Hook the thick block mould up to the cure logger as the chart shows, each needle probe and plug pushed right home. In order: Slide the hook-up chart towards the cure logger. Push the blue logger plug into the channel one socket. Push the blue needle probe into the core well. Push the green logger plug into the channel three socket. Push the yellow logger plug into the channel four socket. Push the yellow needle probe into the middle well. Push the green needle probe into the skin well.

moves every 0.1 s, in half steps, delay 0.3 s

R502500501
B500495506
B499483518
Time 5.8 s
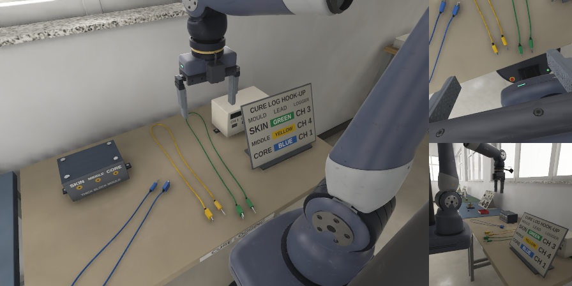C542 R494581370500600501589500546110e552499312

R504498501 B498471530
B497468534
B498476526
hold
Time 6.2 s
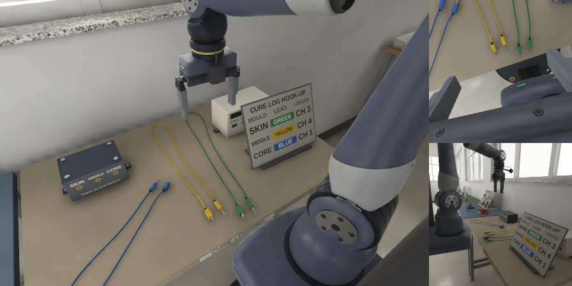C542 R495581369500600501587500549110e554499314

hold
hold
hold
hold
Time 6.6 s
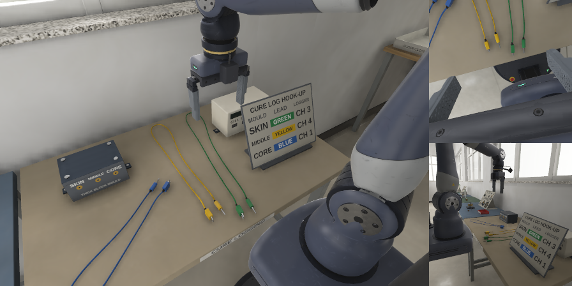C542 R499581369500600501584500554110e562499317

R515504520497488503460
R530510542495472506460
R548518567491458511460
R557522582488448511460
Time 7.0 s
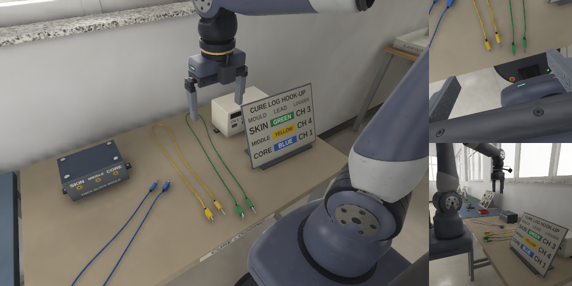C542 R499581369499600501583500555110e562499317

R564524590487442510466
R565524591487440510500
R568524591485442509500
R569524589485442506500
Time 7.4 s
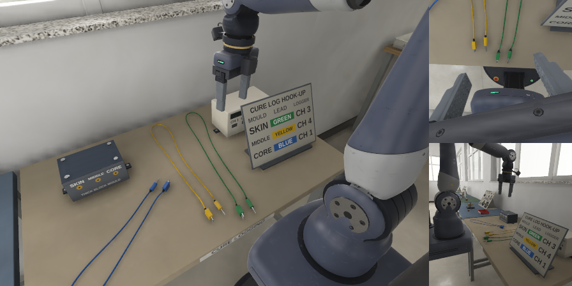C542 R508585382494600493564509576081e559500322

R572524592485440503500
R571524591483440502500
R572524592483438499500
R571524591484440497500
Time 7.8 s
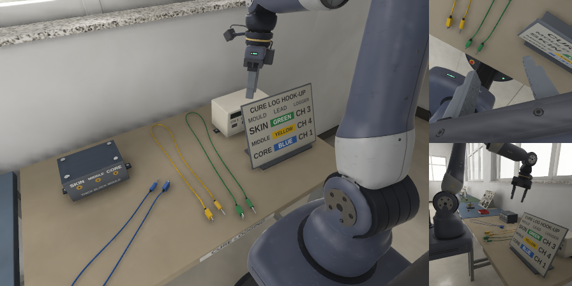C542 R525591404494597477519523595056e555504340

R567522585485446496500
R562520576488450496500
R549514557491460495500
R534508540494472495500
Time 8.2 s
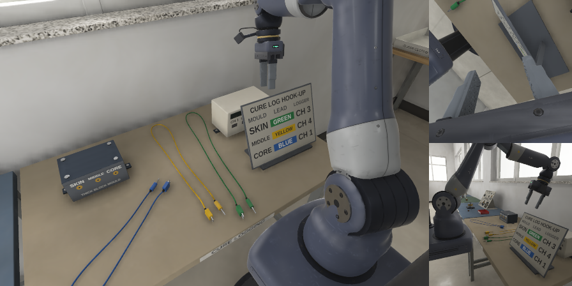C542 R540596424508593465477536590056e553514363

R516504521498486496500
hold
hold
hold
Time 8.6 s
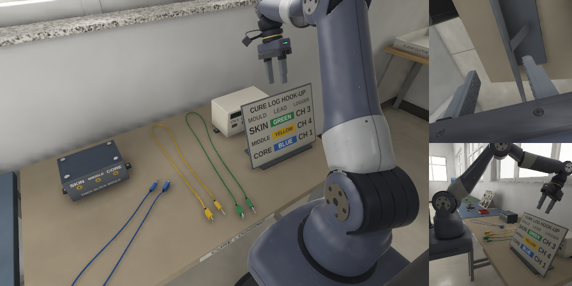C542 R549599436520590462456543579056e553525377

hold
hold
R500496497
hold
hold
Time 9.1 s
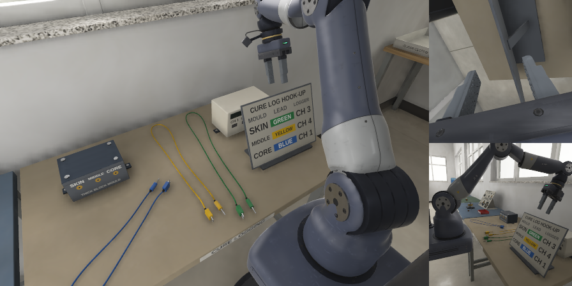C542 R550599436521590462456543579056e553526377

hold
R504524495500498500466
R508550493
R512562489502498501500
R511556486502498501500
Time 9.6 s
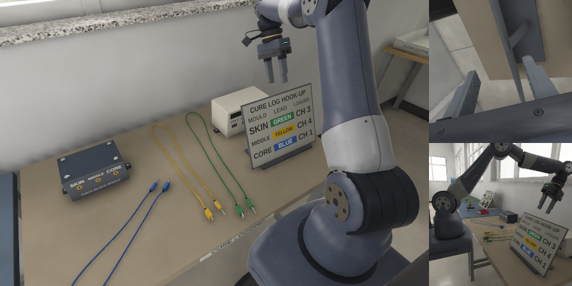C542 R549598436521590463456543579056e553526377

R509548482
R509540482
R507522488
hold
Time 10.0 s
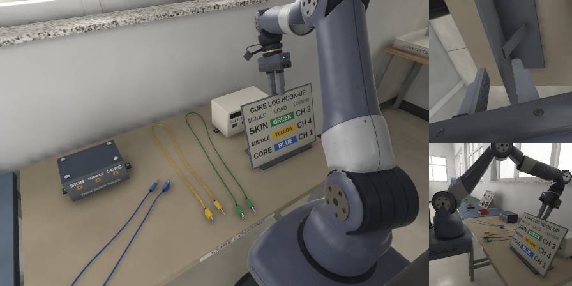C542 R551610434521590463455543578026e553527378

hold
R501498498500500500478
hold
hold
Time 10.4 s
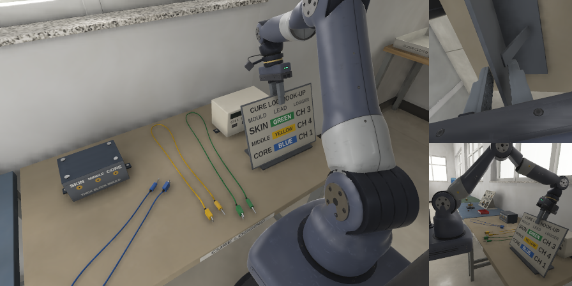C542 R552616432521590463454543578022e554527378

hold
hold
hold
R503498497
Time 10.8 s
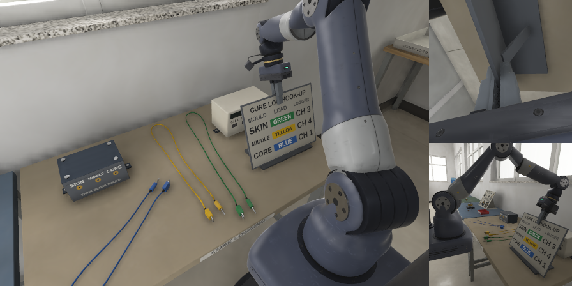C542 R552616432521591463454542578004e554527378

R512498482
R520496465
R527498457
R523498462
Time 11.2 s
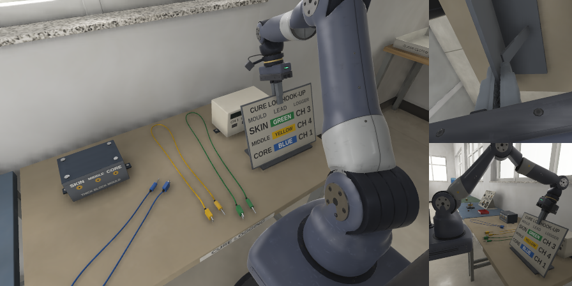C542 R553616431521591464454542579004e554526378

R515498476
hold
hold
hold
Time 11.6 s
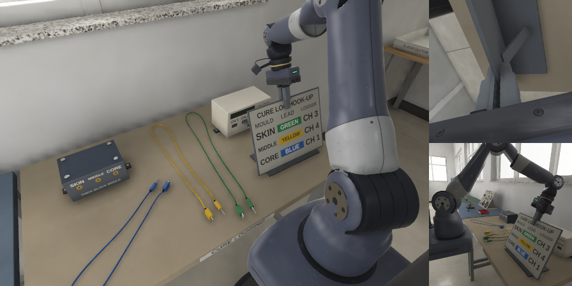C542 R557616424521591464454542579004e556521373

R501498498498500499522
hold
hold
hold
hold
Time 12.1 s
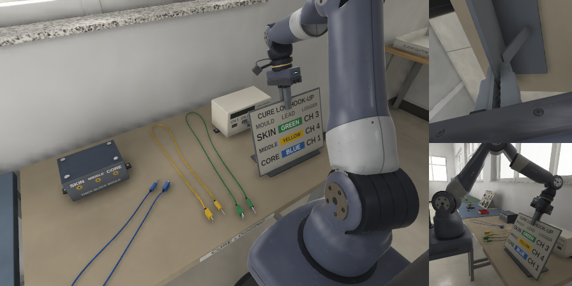C542 R558616423521591464454542578005e556521372

hold
R499490502
R495472509
R490456515500500500504
R488444521
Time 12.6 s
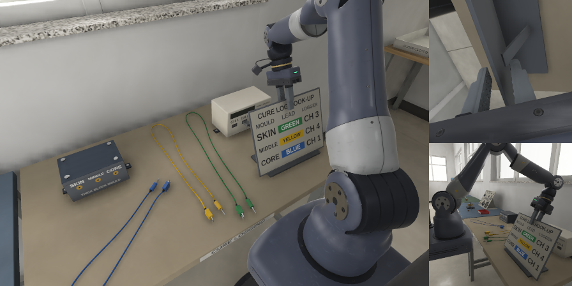C542 R558616423522590463454543578026e556521373

R477454510499506502500
R457476486500520503500
R433494462500536503540
R410498443500552503500
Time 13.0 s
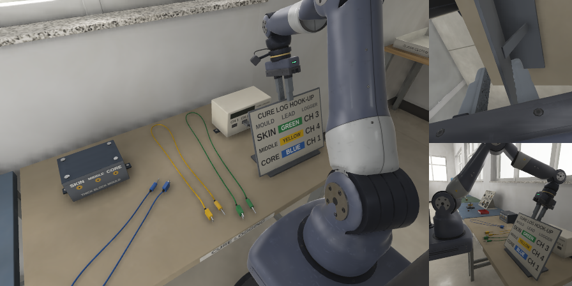C542 R556609426522590463455543578030e556520372

R392502436500562503500
R391508438503564503500
R393516442506566502500
R395526446510568500500
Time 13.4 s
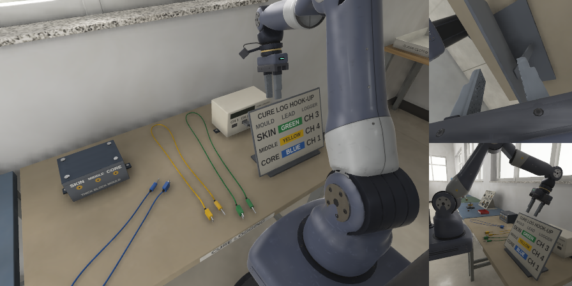C542 R544605422512591460470542586043e553518368

R401536451511570499500
R406544454511570496500
R410552458512568494500
R415558459513568490500
